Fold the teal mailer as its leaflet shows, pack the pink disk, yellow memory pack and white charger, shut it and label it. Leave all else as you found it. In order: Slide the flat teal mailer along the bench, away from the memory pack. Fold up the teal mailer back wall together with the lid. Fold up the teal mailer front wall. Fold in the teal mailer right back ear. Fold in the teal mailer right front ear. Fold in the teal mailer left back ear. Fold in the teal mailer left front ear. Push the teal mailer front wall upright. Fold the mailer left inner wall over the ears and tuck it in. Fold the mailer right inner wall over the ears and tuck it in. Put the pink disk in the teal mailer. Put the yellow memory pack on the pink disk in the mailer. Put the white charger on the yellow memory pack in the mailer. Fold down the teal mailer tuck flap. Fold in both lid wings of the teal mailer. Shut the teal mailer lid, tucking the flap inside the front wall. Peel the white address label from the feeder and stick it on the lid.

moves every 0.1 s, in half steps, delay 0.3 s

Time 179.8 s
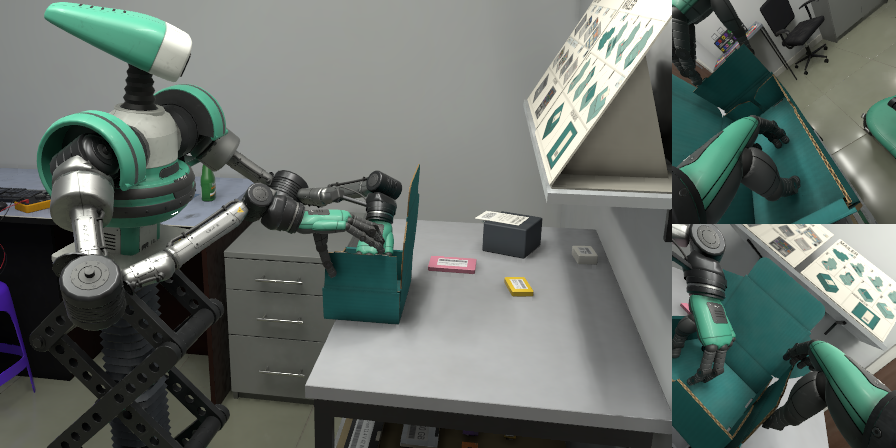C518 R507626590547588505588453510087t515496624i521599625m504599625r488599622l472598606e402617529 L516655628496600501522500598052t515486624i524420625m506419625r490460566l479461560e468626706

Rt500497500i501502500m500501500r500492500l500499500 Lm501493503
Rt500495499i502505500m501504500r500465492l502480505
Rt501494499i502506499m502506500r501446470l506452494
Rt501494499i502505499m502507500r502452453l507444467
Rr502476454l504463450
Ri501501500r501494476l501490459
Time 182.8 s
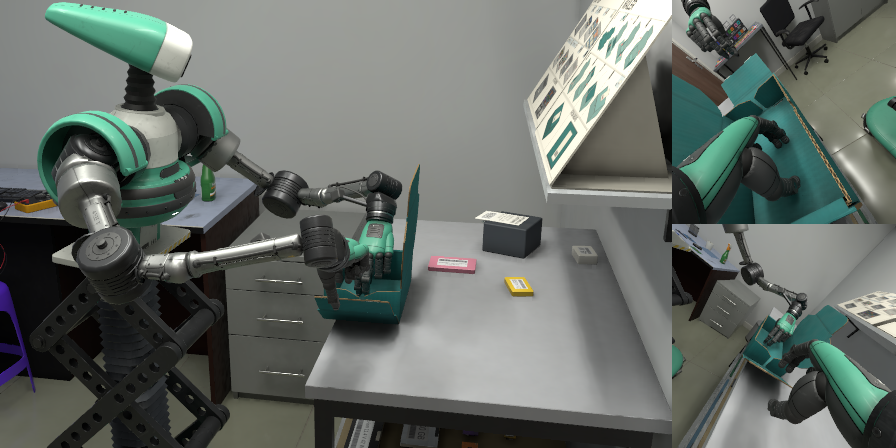C518 R499630551508594534520465592049t515515624i524579625m507579625r490540566l478539560e415605528 L516655628496600501522500598052t515486624i524420625m506419625r490460566l479461560e468626706

R502562499 Lm501493502
R502524499500500500500
hold
hold
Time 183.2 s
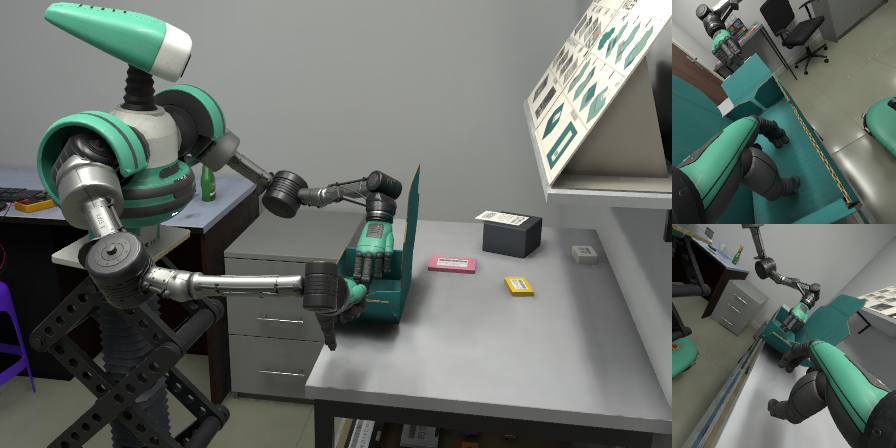C518 R498647546507594533519466592049t515515624i524579625m507579625r490540566l478539560e415608530 L516655628496600501522500598052t515486624i524420625m506419625r490460566l479461560e468626706

R510492531
R516482558
R517466564
R514454557
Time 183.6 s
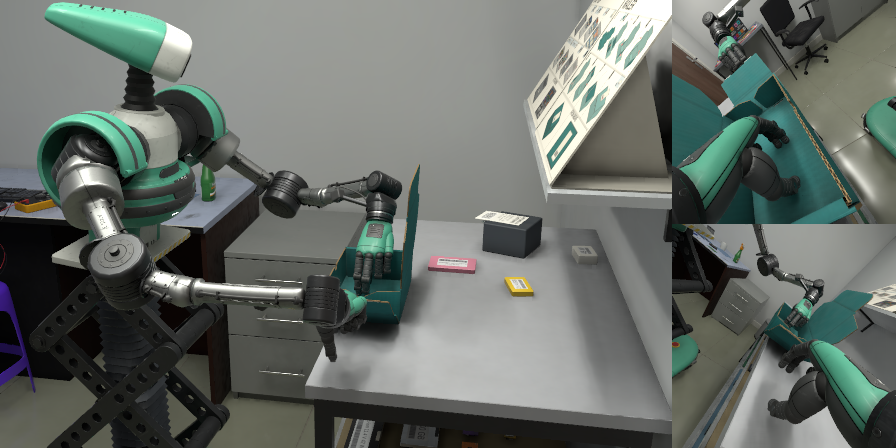C518 R498648546507594534519466592049t515515624i524579625m507579625r490540566l478539560e415609530 L516655628496600501522500598052t515486624i524420625m506419625r490460566l479461560e468626706

R514450557
R513454559
R513462566
R514470570e516496507 Lm501494502
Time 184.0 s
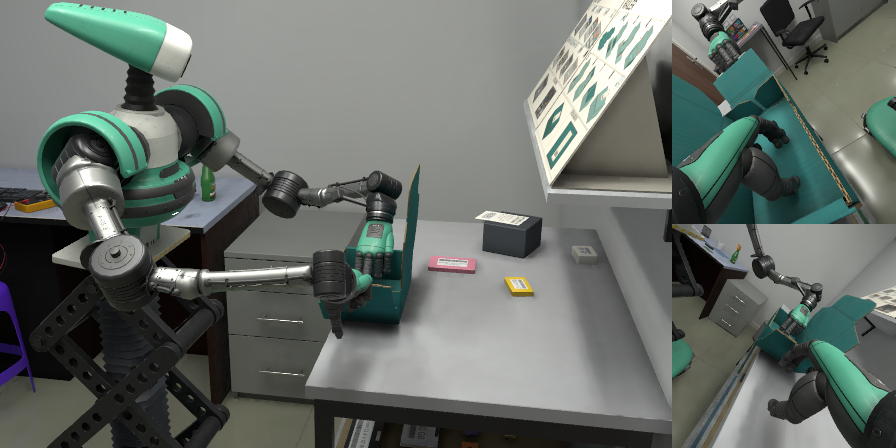C518 R502640560507594533519466592049t515515624i524579625m507579625r490540566l478539560e416609530 L516655628496600501522500598052t515486624i524420625m506419625r490460566l479461560e468626706

R517482571
R516490569
R514500563m499501500
R513506555 Lm501494503
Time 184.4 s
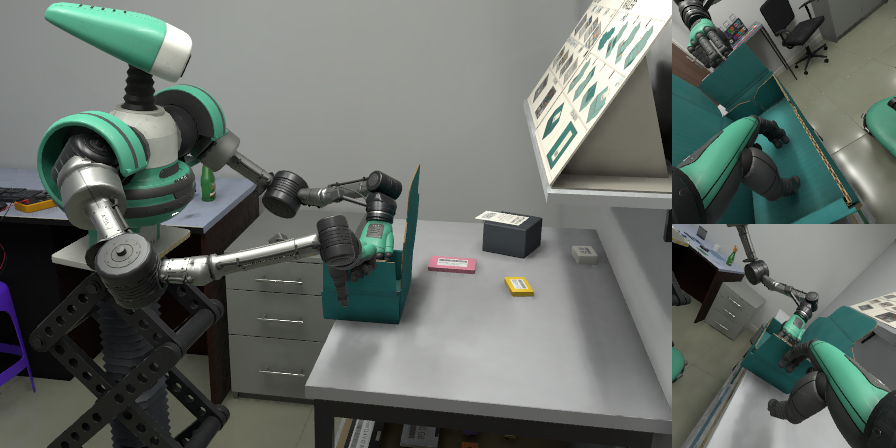C518 R504632574507594533519466592049t515515624i524579625m507579625r490540566l478539560e419608532 L516655628496600501522500598052t515486624i524420625m506419625r490460566l479461560e468626706

R512520547498500501500
R511530543496498501500m500502501
R508540538486500503500i500503500
R507542529472500505500i500504500
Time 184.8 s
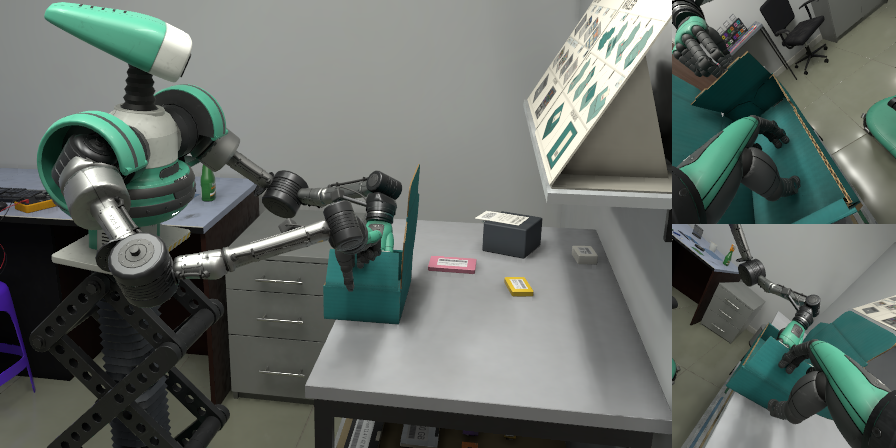C518 R507632586507594533519466592048t515515624i524578625m506578625r490540566l478539560e422610535 L516655628496600501522500598052t515486624i524420625m506420625r490460566l479461560e468626706

R505540519460500507500
R504534511456500509500i500501500m501502500e532472509 Lm500493502
R501520504471500507500i500499500
R502508499488500503500
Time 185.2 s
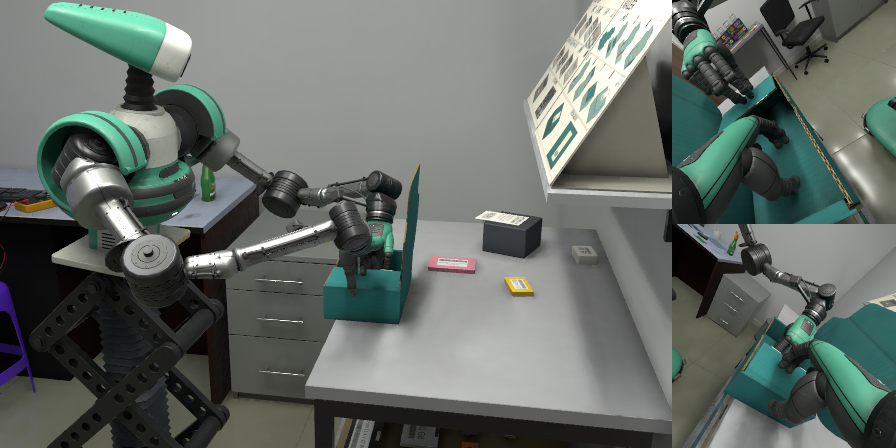C518 R508640594504598519519481596049t515515624i524580625m506578625r490540566l478539560e428610539 L516655628496600501522500598051t515486624i524420625m506420625r490460566l479461560e468626706

hold
Rm500500501
Rt500503500i500498500m500498501
R500508496t500505500i500495500m500495500 Lm501493502
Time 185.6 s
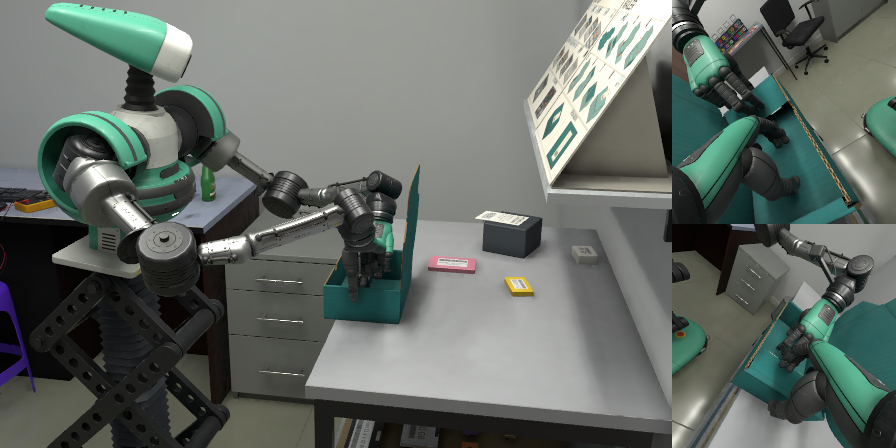C518 R509644595500600501520499598050t515515624i524579625m507580625r490540566l478539560e431607540 L516655628496600501522500598052t515486624i524420625m506419625r490460566l479461560e468626706

R500516496498500501500
R500518494t500504500i500496500m500498500 Lm501494502
R500518494498500501500t500504500i500501500m500501500
R500514494t500504500 Lm501494502
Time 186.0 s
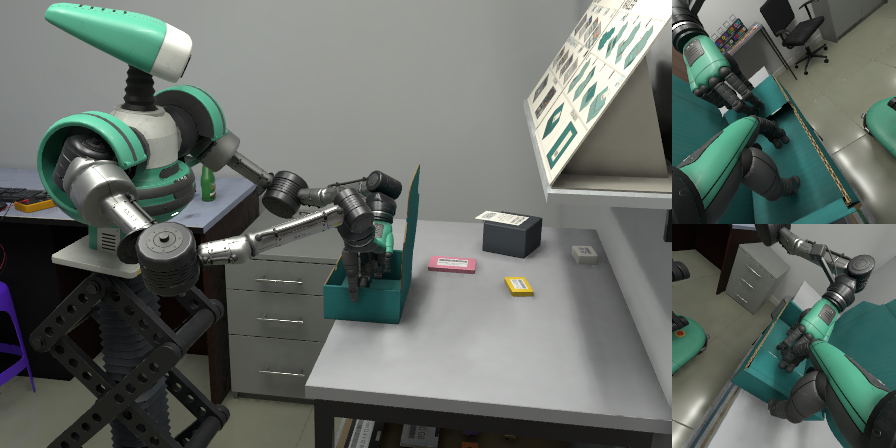C518 R509645594501600501520499598045t515518624i524577625m507579625r490540566l478539560e430607540 L516655628496600501522500598052t515486624i524420625m506419625r490460566l479461560e468626706

Rt500504500
R502506493t500504500
R502506493t500504500
R500506494t500504500
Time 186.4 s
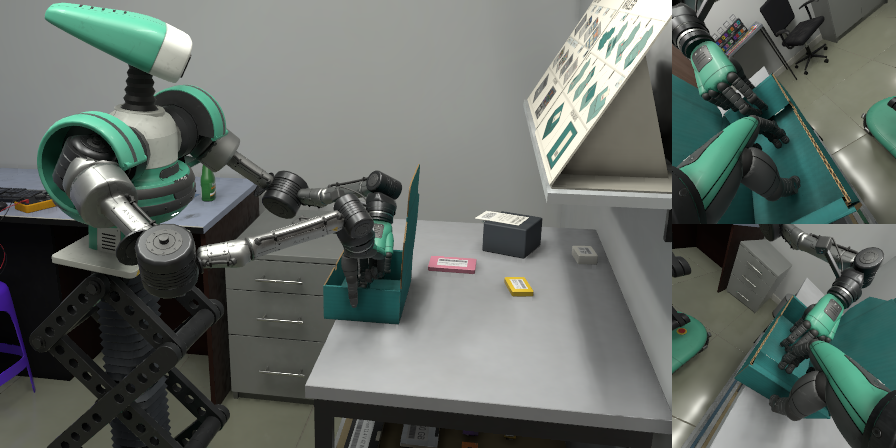C518 R508647594500600500520500598041t515521624i524576625m507578625r490540566l478539560e430608540 L516655628496600501522500598052t515486624i524420625m506419625r490460566l479461560e468626706

R500504494t500504500i500500501
R501504491t500504500
Rt500504500
R500506494t500504500i500499500
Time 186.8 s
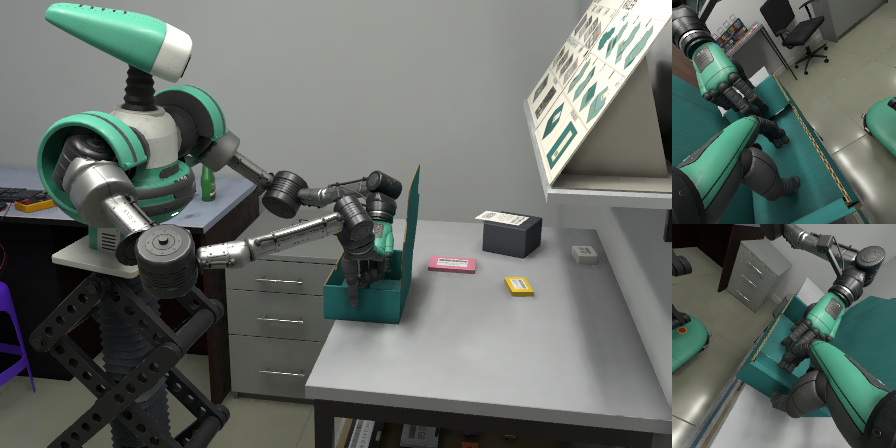C518 R508648593500600500520500598037t515526625i524578625m507579625r490540566l478539560e430608540 L516655628496600501522500598052t515486624i524420625m506419625r490460566l479461560e468626706

R500506494t500501500
R500506494t500505498i500494499m500496499r500500499l501500499
R502504493t500505498i500495499r500500498l501501498 Lm501495502
Rt500505498i500494499m500496499r500500497
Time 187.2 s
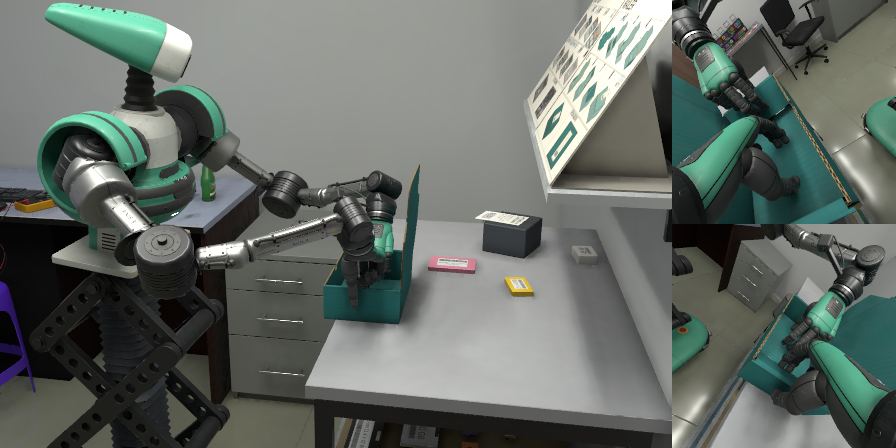C518 R508648592500600500520500598034t515530625i524579626m507579625r490540566l478539560e429608539 L516655628496600501522500598052t515486624i524420625m506419625r490460566l479461560e468626706

Rl500500498
Rr500500498
Rt500503499i499495499m500497500l500500499
Rt500504499i499494500
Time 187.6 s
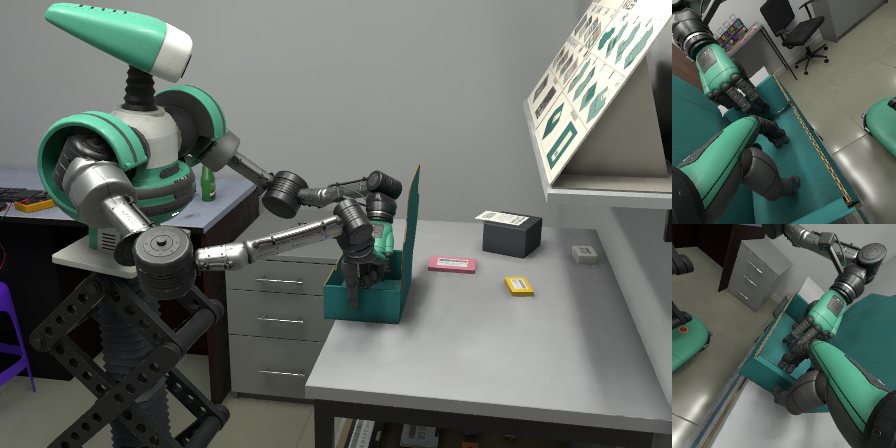C518 R508649592500600500520500598028t516533623i524577625m507577625r490541564l479540558e429608539 L516655628496600501522500598052t515486624i524420625m506419625r490460566l479461560e468626706

Rt500505499m499496500r500501499l500501499
Rt500507498i499494499r500501498
Rt500508498i499493499m500496499l500500499
Rt500509498i499493499m500495499
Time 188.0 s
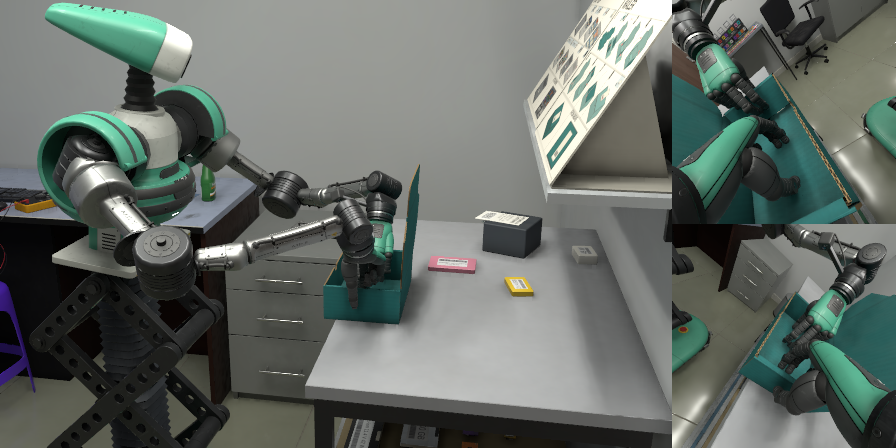C518 R508649592500600500520500598027t516534623i524576625m507576625r490540563l479540557e429608539 L516655628496600501522500598052t515486624i524420625m506419625r490460566l479461560e468626706

Rt501510497i500493499r500500499l501500499
Rt501511497i500493499m500495499
Rt501513496i500492499m500495499r500500499l500500499
Rt501514495i499492498m500494498
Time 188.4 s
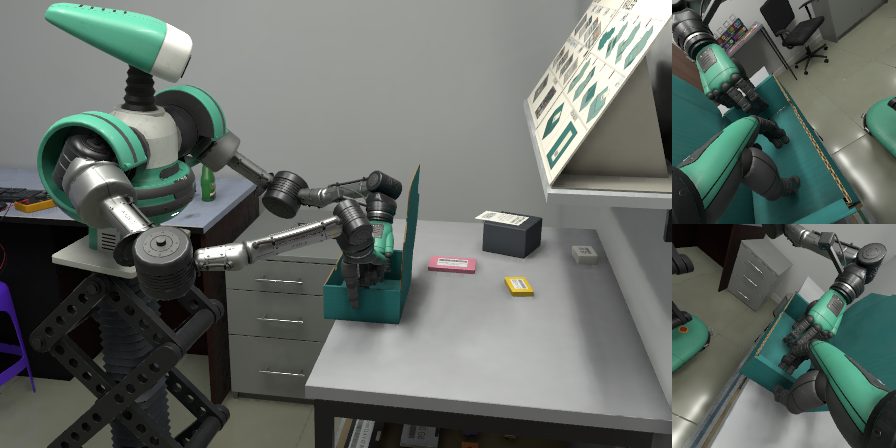C518 R508649591500600500520500598022t516536623i523573625m506573625r490541561l478540556e429608539 L516655628496600501522500598052t515486624i524420625m506420625r490460566l479461560e468626706

R501500502t501515494i499492498m500494498r500500499l500500499 Lm501494503
Rt501516494i499492498m500494498
Rt501517493i499491498r500501499l501501499
Rt501518493
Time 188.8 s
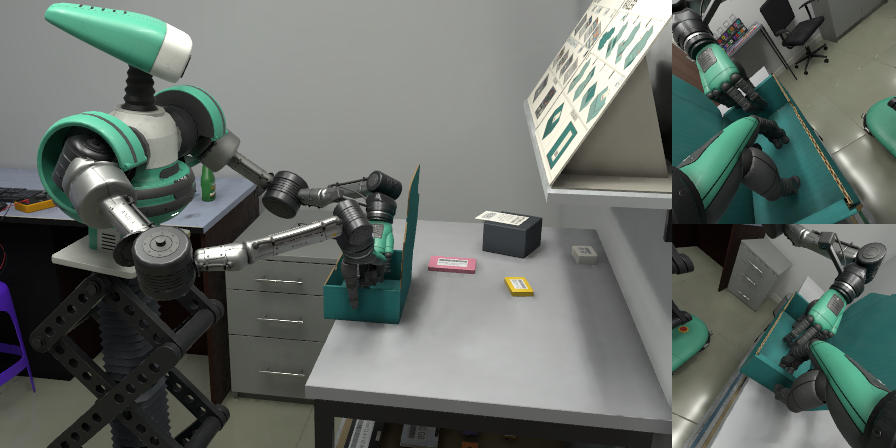C518 R508649591500600500520500598017t516538623i523570625m506570624r490541560l478540555e429608539 L516655628496600501522500598051t515486624i524420625m506420625r490460566l479461560e468626706

Rt501519492i499490498m499494498r500501499l500501499 Lm501493502
Rt501520492m499493498
Rt501521491i499489497m500492498r499500499l500500499
Rt502523490
Rt502524490i499488497m500491498r500500499
R501496504t502525489i499488497m499491497l500500499
R501492504
R501490504t502527487i498487496m500490496r500501499
R501488504500500500500t503528487i498485496m500488496 Lm500492502
R501486504t503529486r500501499l500501499
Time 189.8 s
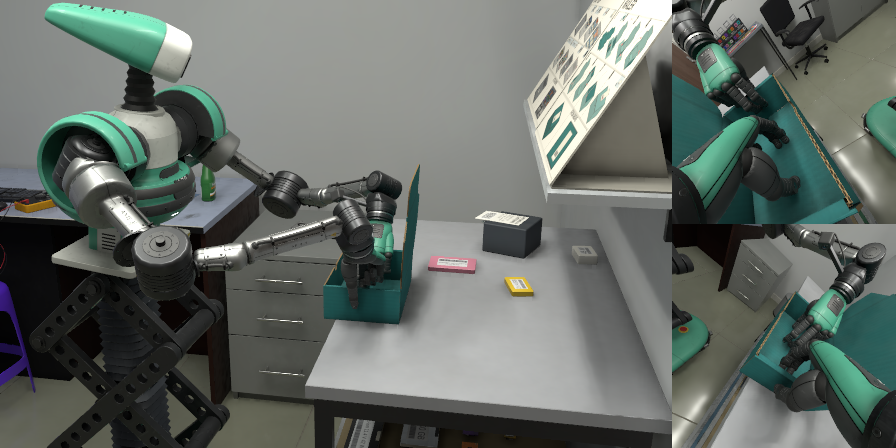C518 R508649591500600500520500598016t516538623i524569625m506569624r490542558l478541553e429608539 L516655628496600501522500598051t515486624i524420625m507420625r490460566l479461560e468626706

R501484504t503530485i499484496r500500499
R501484504
R503486503
R503488503
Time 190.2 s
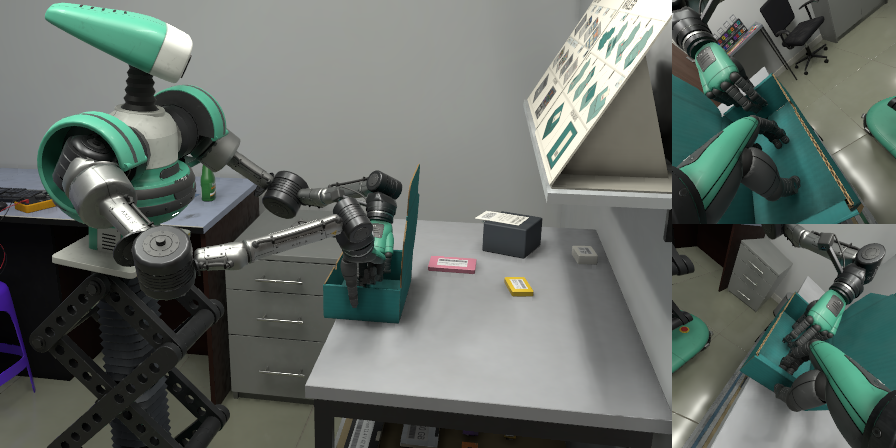C518 R508648591500600499520501598014t516539623i523568625m506568624r490543557l478542552e429608539 L516655628496600501522500598051t515486624i524420625m506420625r490460566l479461560e468626706

Lm500491503
hold
hold
R501490502
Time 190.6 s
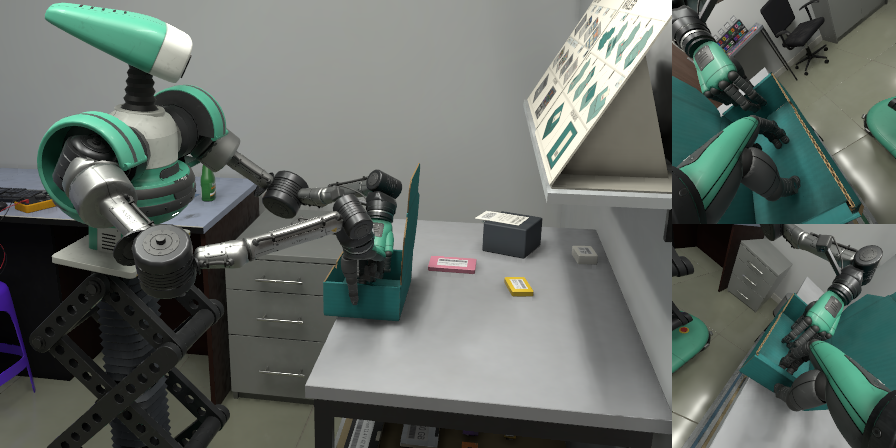C518 R508647591500600500520500598014t516539623i524568625m506568624r490543557l478542551e429608539 L516655628496600500522500598051t515486624i524420625m506420625r490460566l479461560e468626706

R501488502
R501486502 Lm500490503
Li500499500
R503490501
L499522503
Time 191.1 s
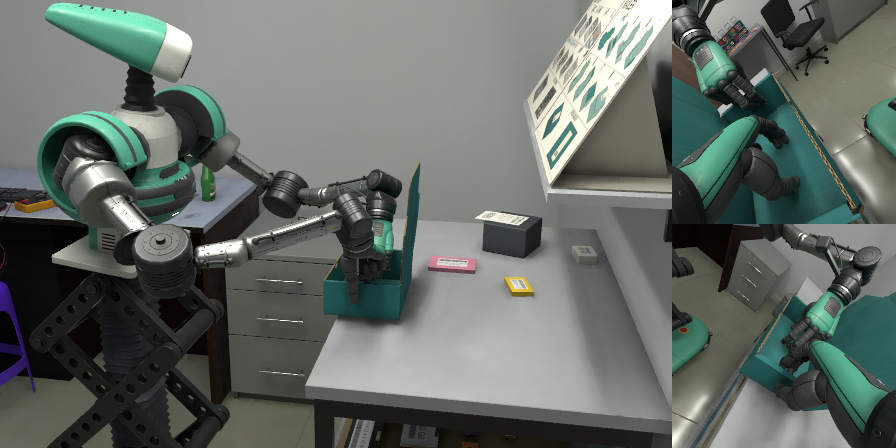C518 R508646591500600500520500598014t516539623i524568625m506568624r490543556l478542551e429607539 L516654628496600500522501598051t515486624i524420625m506420625r490460566l479461560e468626706

hold
Lm500489504
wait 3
Lm500488504
hold
hold
R500494500506500500500
R501494497512500497500 Lm500487504
R501496497516500496500
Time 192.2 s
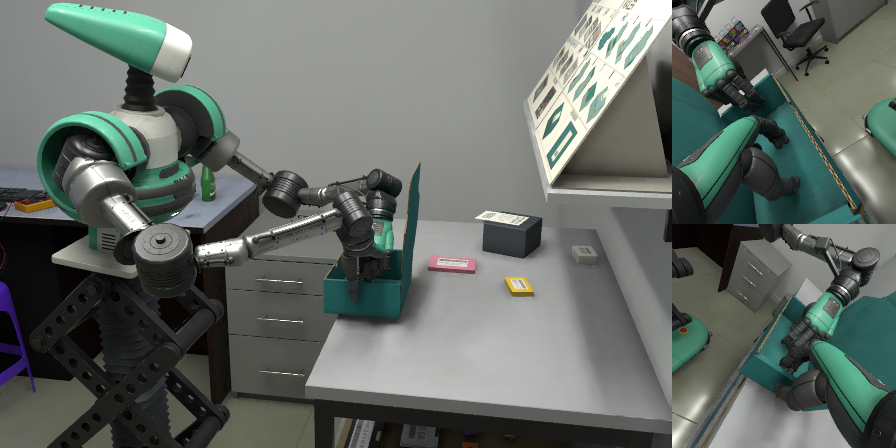C518 R508645591500600500520500598014t516539623i524567625m506567624r490543556l478542551e429607539 L516654628496600500522501597051t515486624i524420625m506420625r490460566l479461560e468626706

R501496497517500495500t503532484i497484494m499488495r499501499
R501496497516500498500
R501496497516500498500
R501496497518500497500 Lm500486504
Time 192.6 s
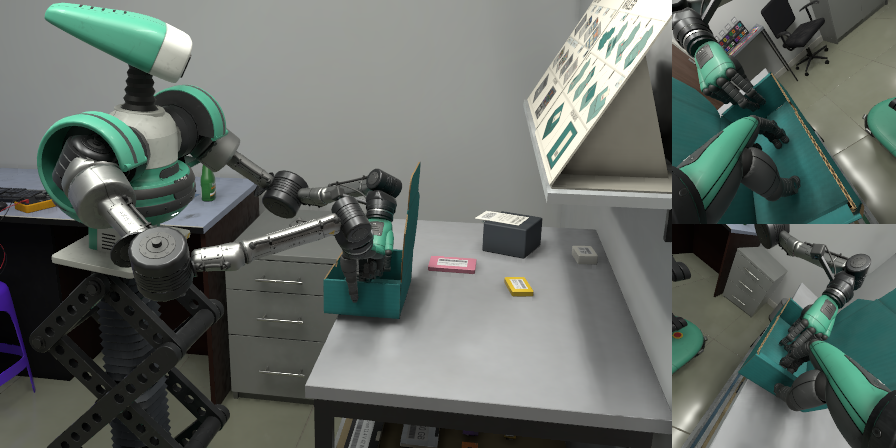C518 R508645591502600508520491598013t515539623i524567625m506567624r490543556l478542551e427610538 L516654628496600500522501598052t515486624i524419625m506420625r490460566l479461560e468626706

R501496497516500498500
R502496499510500498500
hold
hold
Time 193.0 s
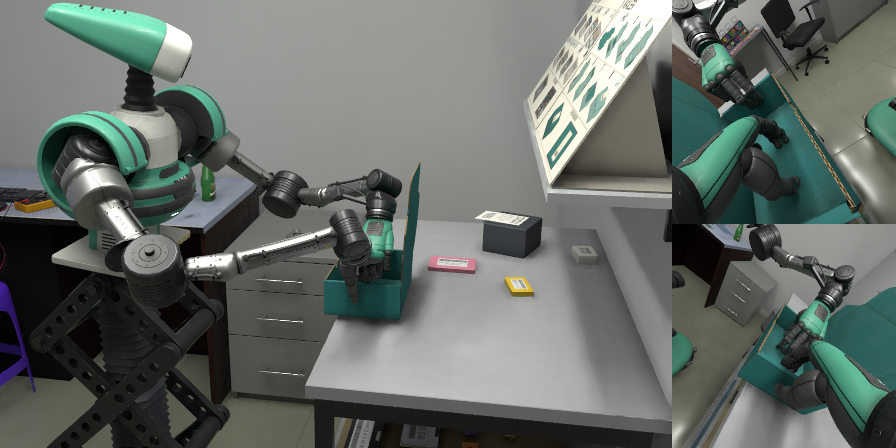C518 R508646591504598520520479596012t515539624i523566625m506567624r489544556l478542551e424612538 L516654628496600500522501598052t515486624i524419625m506420625r490460566l479461560e468626706

hold
hold
Lm501486503
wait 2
R502494506494500502500t503528486i499487496m500490496
R504494509486500503500t501512496i500495499m500496499
R504494511482500503500t500499500i500501500m500501500
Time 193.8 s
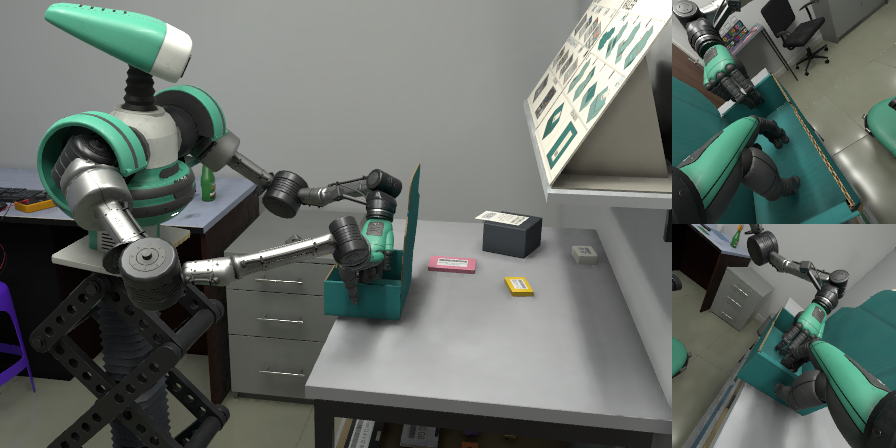C518 R508646591505597523520477595012t515539624i523566625m506566624r489544556l478542551e424613538 L516654628497600500522501598052t515486624i524419625m506420625r490460566l479461560e468626706

R503496512480500504500i500502500m500502500
R503500512479500506500t500500499i500504500m500504500 Lm500487502
R501506508475500508500t500502499i500503500m500503500
R501508508467500509500t500501498i500505500m500505500 Lm500488502
